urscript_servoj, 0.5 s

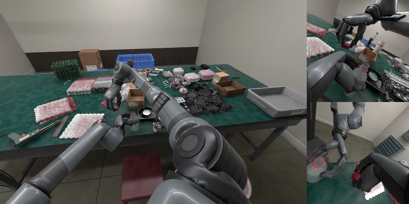R joints 48 51 -10 40 -98 105 78, 599 -393 884, 1 0 -100, 1 100 0, 19, tips 16 28 124, 25 64 125, 6 62 124, -13 41 58. L joints 71 -8 -72 52 -155 19 -65, 487 -414 836, -14 -87 -48, -99 16 0, 42, tips 17 -15 124, 26 -73 124, 6 -76 125, -15 -71 121. Torso joints 569. Camera 100 -71 1338, 46 -65 -60, -82 -58 0
servoj([0.8331, 0.8953, -0.1736, 0.6948, -1.7021, 1.8346, 1.3588]) # right
rq_move(205) # right
set_thumb([0.016, 0.028, 0.124]) # right
set_index([0.025, 0.064, 0.125]) # right
set_middle([0.006, 0.062, 0.124]) # right
set_ring([-0.013, 0.041, 0.058]) # right
servoj([1.2381, -0.1342, -1.2595, 0.9084, -2.6978, 0.3357, -1.1283]) # left
rq_move(142) # left
set_thumb([0.017, -0.015, 0.124]) # left
set_index([0.026, -0.073, 0.124]) # left
set_middle([0.006, -0.076, 0.125]) # left
set_ring([-0.015, -0.071, 0.121]) # left
set_torso([0.569])

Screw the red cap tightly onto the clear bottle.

servoj([1.0024, 1.0227, -0.5401, 0.6572, -1.4590, 2.0168, 1.0757]) # right
rq_move(245) # right
set_thumb([0.018, 0.044, 0.119]) # right
set_index([0.024, 0.055, 0.122]) # right
set_middle([0.006, 0.055, 0.122]) # right
set_ring([-0.013, 0.041, 0.057]) # right
servoj([1.2400, -0.1343, -1.2599, 0.9083, -2.6951, 0.3365, -1.1290]) # left
rq_move(182) # left
set_thumb([0.017, -0.031, 0.121]) # left
set_index([0.025, -0.065, 0.123]) # left
set_middle([0.006, -0.069, 0.124]) # left
set_ring([-0.015, -0.068, 0.120]) # left
